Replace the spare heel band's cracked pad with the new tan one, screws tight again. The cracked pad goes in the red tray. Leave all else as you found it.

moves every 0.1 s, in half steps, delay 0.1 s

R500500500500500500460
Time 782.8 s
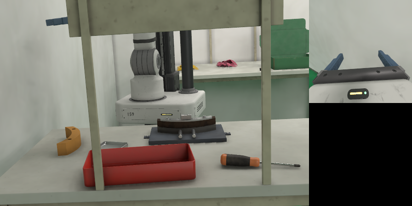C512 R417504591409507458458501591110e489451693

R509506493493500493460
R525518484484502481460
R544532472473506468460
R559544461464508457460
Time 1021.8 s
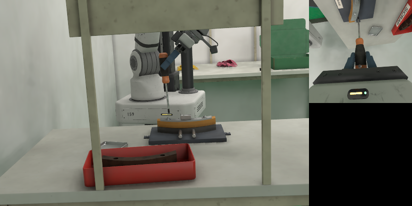C512 R507547593430571495501494400032e507458663

R502500498507436507500
R504500498507442509500
R504500498505454508500
R502500500503466506500
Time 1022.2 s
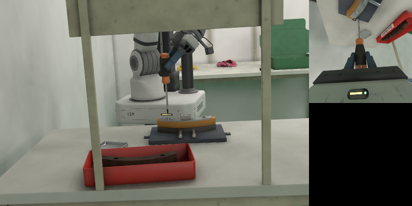C512 R508547592434568468543499410032e503454673

R502500500502482502500
hold
hold
hold
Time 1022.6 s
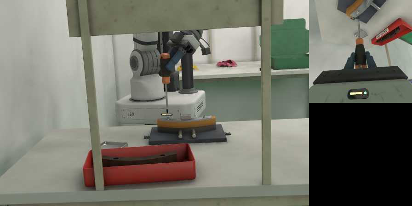C512 R508547592437567461553501415032e501453676

R498498502
hold
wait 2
R504510504500500502500
R507518505
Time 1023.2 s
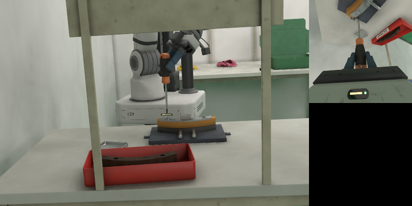C512 R508547592437567461553501415032e501453677

R502520504
R496516500
R494514499
R498514498
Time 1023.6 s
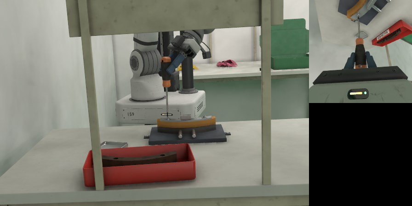C512 R509551593436567461553501415032e503454675

hold
hold
hold
R500510500500508498500
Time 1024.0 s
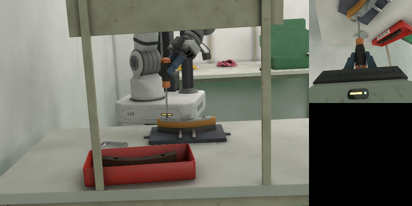C512 R509551593436566461553501415032e503454674

R500508500500518498500
R500508500500530498500
R500508500500538498500
R498508502500546498500
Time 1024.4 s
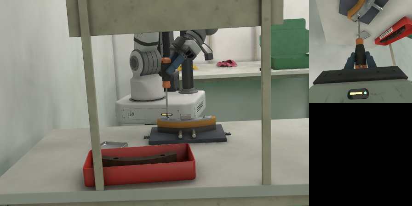C512 R509551593432566468544502410032e505455671

R498508500500550498500
R498508500500552498500
R498508502498552498500
R498506502498552500500
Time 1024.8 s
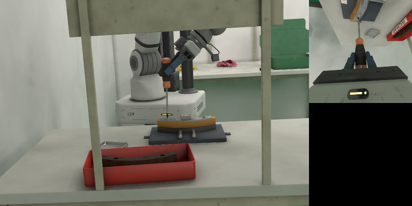C512 R509551593426566492512502401032e510459661

R500506502498552500500
R500506502498552500500
R500506502498550498500
R500506502498544498500
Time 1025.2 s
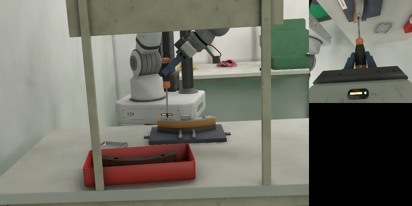C512 R509551594427566519476501403032e512463652

R500506502500534498500
R502500502500520498500
R500492502
R500480502
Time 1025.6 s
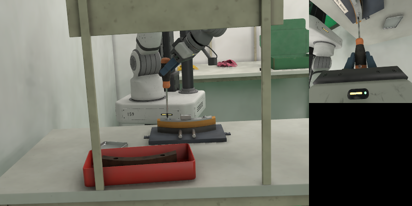C512 R508551594434566535454501411032e512466646

R500472500
R500480500
R500492500500500502500
hold
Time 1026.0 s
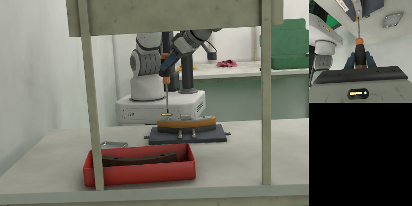C512 R508547594435567536453502412032e511465648

hold
R500496498498488500500
R498494498498476498500
R498494500496462498500
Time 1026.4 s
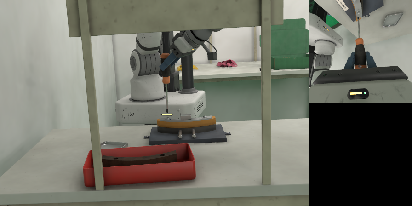C512 R508547594433566534455501410032e511465648

R498498498498452498500
R498502496498444500500
R500504496500442500500
R500506496500444502500
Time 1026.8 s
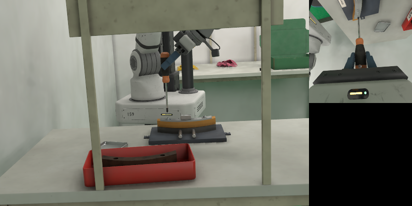C512 R508547593427568511485500401032e510460657

R500506498502450502500
R500504498502462502500
R500502498502474500500
R500500498502486500500
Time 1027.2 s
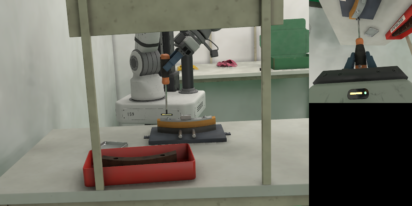C512 R508548593427567485520500402032e508457666

hold
hold
hold
hold
R504510502
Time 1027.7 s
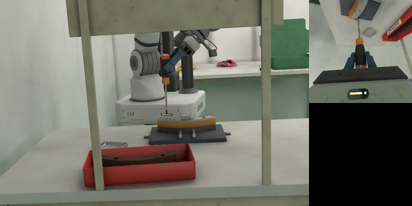C512 R508548593428567481526501403032e507456667

R508520503
R506524503
R500520500
hold
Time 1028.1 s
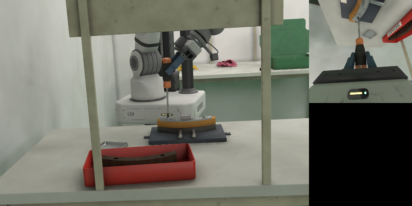C512 R509552593428566481526501403032e508457666

hold
hold
R500506500500508500500
R500508500500518500500
R498508500500532500500
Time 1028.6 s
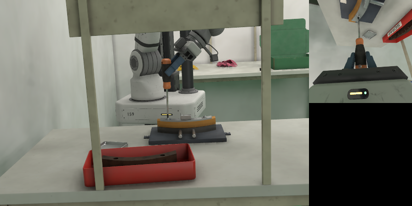C512 R509552593427566482524501403032e509457665

R498508502500542500500
R498508502500550500500
R498508502500552500500
R498508502500554500500
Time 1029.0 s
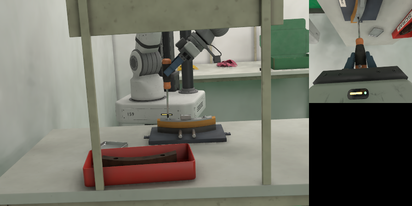C512 R509552593425566502498501400032e512461657

R498508504500556500500
R498508504500556500500
R498506504502556498500
R498506504502556498500
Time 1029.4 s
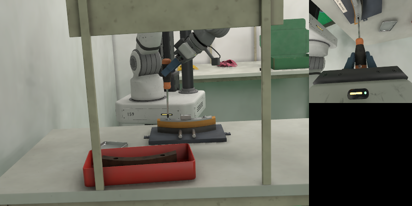C512 R509552593431566529461500408032e513465647

R500506504502556500500
R502506504502556500500
R503506506502554500500
R501506506502546498500
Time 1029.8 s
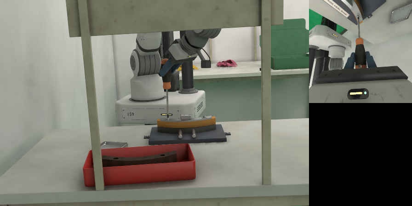C512 R509552594447566553430500429032e510469639

R502506504502538498500
R502500504502522498500
R502494504
R502482504502502498500
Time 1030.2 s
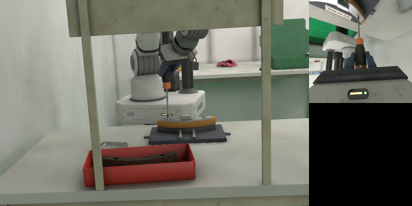C512 R509552594462566564414500449032e507471636

R502472504
R500478500
hold
hold
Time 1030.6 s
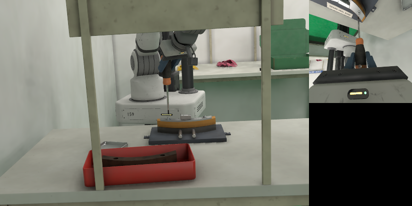C512 R509548594463566565413502450032e506470637

hold
R507492485495498490500
R517488468490496479500
R531494443483494461500
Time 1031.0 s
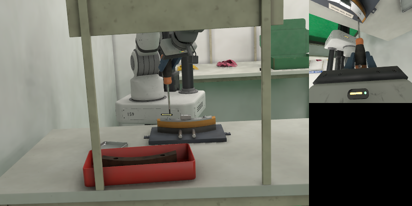C512 R510547592466569564414504449032e506470637

R542508426479492450500
R550514411475488444500
R554516405471484442500
R555514401467482443500
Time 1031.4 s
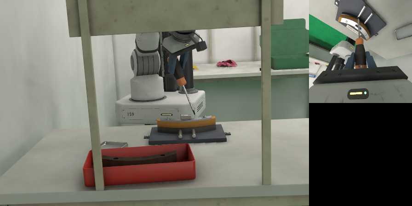C512 R519548577488585551423524441032e504471635

R555514399465482445500
R559514394463482447500
R559514392461482449500
R559518392462480453500
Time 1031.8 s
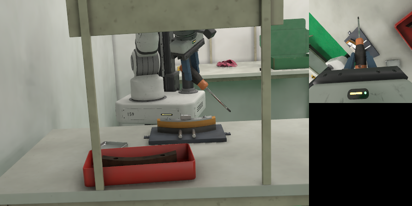C512 R531551557517594530443534425032e502475629

R555522397462482457500
R552530403462484461500
R548534411463486465500
R543542422467488471500
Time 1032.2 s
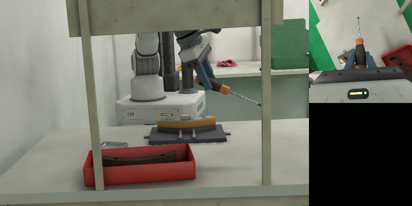C512 R541556537541591510462527411032e501482622

R538548428470490475500
R533554437474492480500
R527556447476494484500
R522558458481496488500
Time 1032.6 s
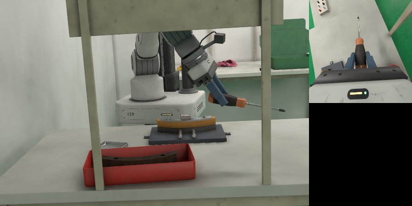C512 R549565523555584497472515405032e502490615

R517560466483498489500
R514558473487498493500
R512558477490498495500
R511556483491500495500
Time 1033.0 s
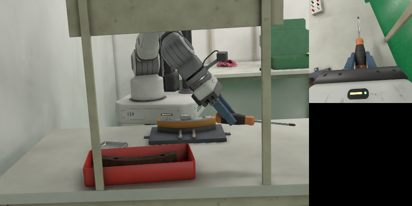C512 R552577517560579490475506403032e502498610

R507554487494500497500
R503550492494500499500
R503550492
R501548494496500498500
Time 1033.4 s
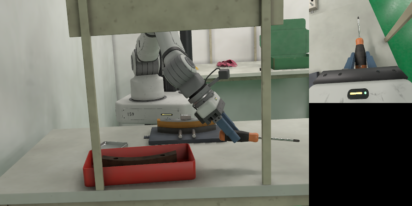C512 R554588514561578486475502403032e503504606

R502546496
R502544500498500500500
R500542500498500500500
R500538500498500500500
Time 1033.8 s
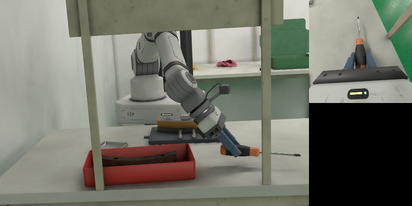C512 R554598513562577485475501403032e504509604

R500534500
R500522500
hold
hold
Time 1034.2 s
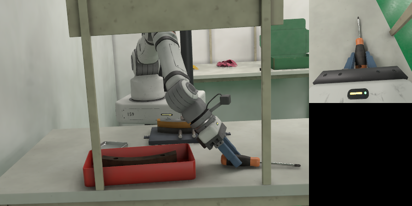C512 R554603513562577485475500403032e504512602

hold
R500498502500500500518
hold
hold
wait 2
